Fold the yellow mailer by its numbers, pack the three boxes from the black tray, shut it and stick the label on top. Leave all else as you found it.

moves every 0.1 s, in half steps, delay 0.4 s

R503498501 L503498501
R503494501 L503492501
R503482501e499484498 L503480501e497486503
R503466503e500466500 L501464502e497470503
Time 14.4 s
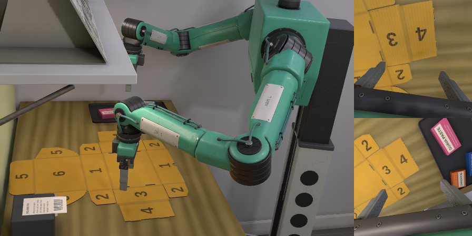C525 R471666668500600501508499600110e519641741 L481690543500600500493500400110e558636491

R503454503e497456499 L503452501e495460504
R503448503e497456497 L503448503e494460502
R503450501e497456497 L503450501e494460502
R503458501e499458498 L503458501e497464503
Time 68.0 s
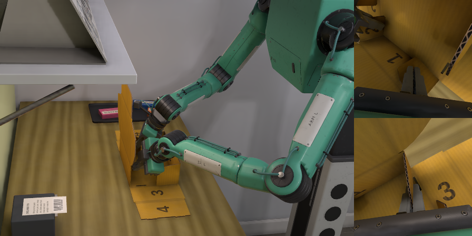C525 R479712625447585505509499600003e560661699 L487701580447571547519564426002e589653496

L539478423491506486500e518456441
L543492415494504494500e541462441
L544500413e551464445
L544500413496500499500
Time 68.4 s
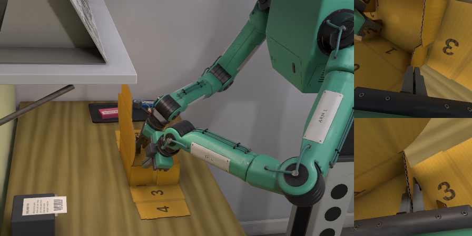C525 R479712625447585505509499600003e560661699 L494692565459580544521555419002e589643482

L543500415496500499500
R503512503496502508500 L540504419496500499500
R503510503487502505500 L530530433497500499500
R501508504477502501500 L518558454
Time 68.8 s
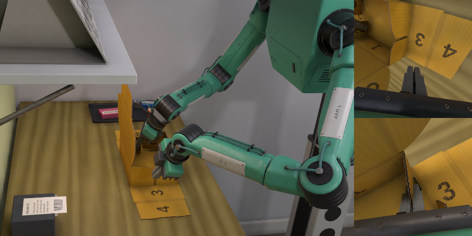C525 R479712625447585505509499600003e560661699 L504691546462582542521552417002e600635470

R502508506473502501500 L506578487
R502508506473502501500 L498580511
R503510503480502503500 L493550528
R503510501489502506500 L493516530
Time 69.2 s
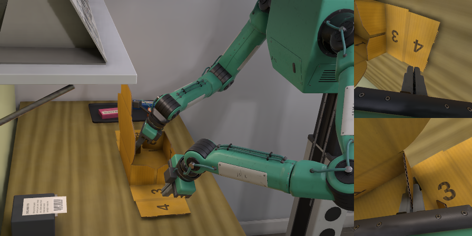C525 R479712625449586500509505599003e561660701 L510698531462583540521550416002e609630464

R504512499503502508500 L496498525
R503514497515502512500 L498492520
R505516496519502512500e495510474 L495472523
R505516496519502512500 L492452532e482492498
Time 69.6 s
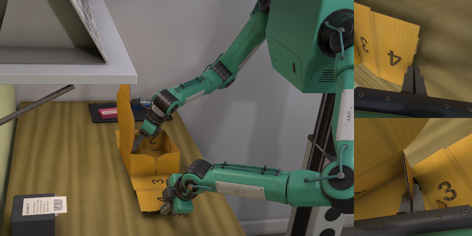C525 R479711626451586491509515598003e562659705 L509710533463584540522550416001e607636468

R503514497512500511500 L491444541
R504512499 L492448543
L490448546
L492454543
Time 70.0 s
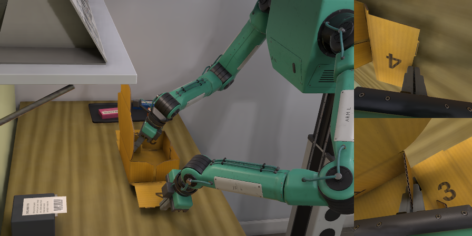C525 R479712626447585505510500600003e560661700 L508705537462584539522549416001e606635468

L495472529
hold
hold
hold
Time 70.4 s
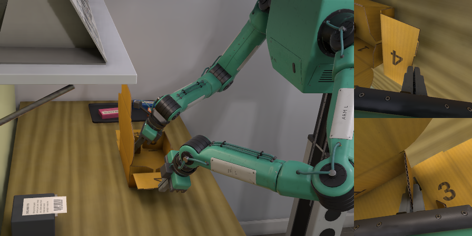C525 R479712626447585506509499600003e560661699 L506695545463584540522550416002e602635469

L504492486509502501500
L509486465516504503500
L510486454519502506500
L507494453523500505500
L510512444525500506500
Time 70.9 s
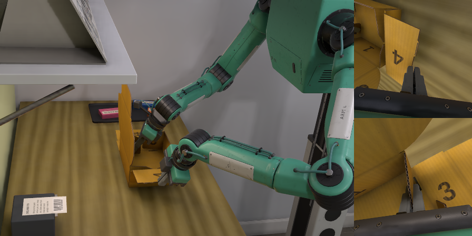C525 R479712626447585506509499600003e560661699 L506693546463583541521551416002e602634469

L510530437523500507500
L509548459514500504500
L504552488
L501532504
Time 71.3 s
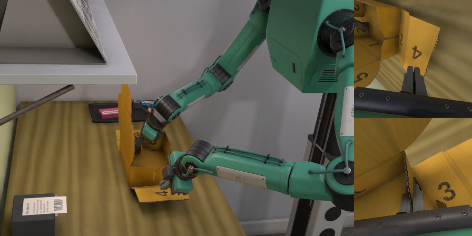C525 R479712626447585506509499600003e560661699 L508692535460574554518564425002e611630463

L499508504
hold
hold
hold
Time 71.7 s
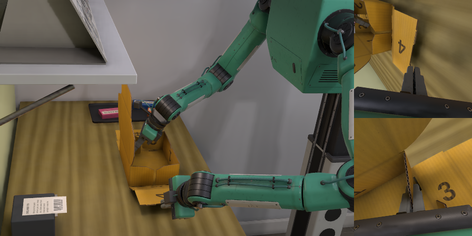C525 R479712626447585506509499600003e560661699 L509702527459568560516571431002e614633465

hold
L499498504
hold
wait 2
L501532508510498503500
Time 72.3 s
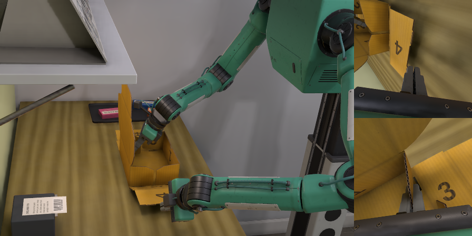C525 R479712626447585506509499600003e560661699 L509702528459568560516571431002e614633465

L499560522518498504500
L494548544518502502500
L487512561511502501500
L488474557504502501500e477502506
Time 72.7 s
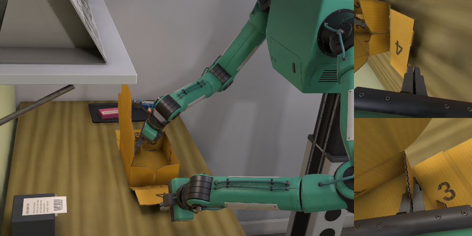C525 R479712626447585506509499600003e560661699 L508703528458568561516571432002e614635467

L492444543
L492432539
L490434544497500499500
L489440548495500498500
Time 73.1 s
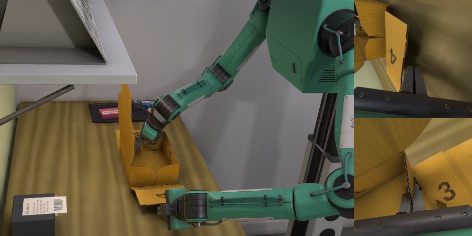C525 R479712626447585506509499600003e560661699 L507710538458560568515579440002e611642473

L488444553493500498523
L488458553489500498500
L488472553486500496540
L488486553484500497525
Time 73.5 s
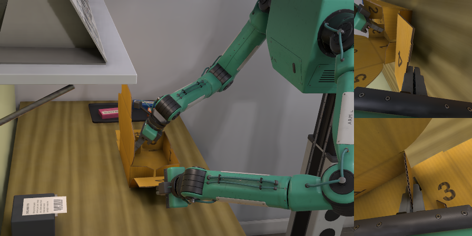C525 R479712626447585506509499600003e560661699 L504696546458561568515578439002e607637470

L487492553482500496534
L489506548479500494500
L490514546477500495524
L493526542481500494500
